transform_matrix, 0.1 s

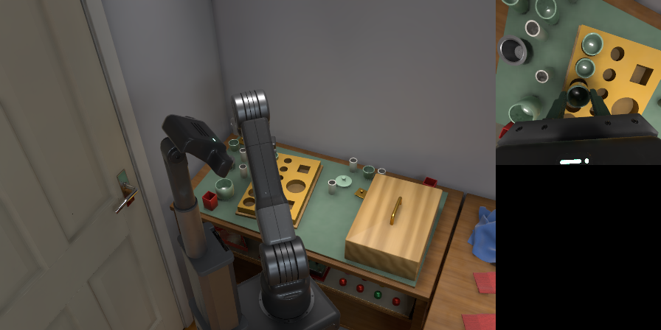R 310 562 116, 6 10 -99, 87 -50 0, 44. Base. Camera -374 -778 1445, 31 68 -66, 87 -49 -9
matrix: 0.493 0.868 0.059 0.310 0.862 -0.497 0.101 0.562 0.117 0.001 -0.993 0.116; gripper: 0.044
base: 0.000 0.000 0.000

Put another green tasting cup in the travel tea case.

matrix: 0.493 0.868 0.059 0.310 0.862 -0.497 0.105 0.562 0.121 -0.001 -0.993 0.103; gripper: 0.036
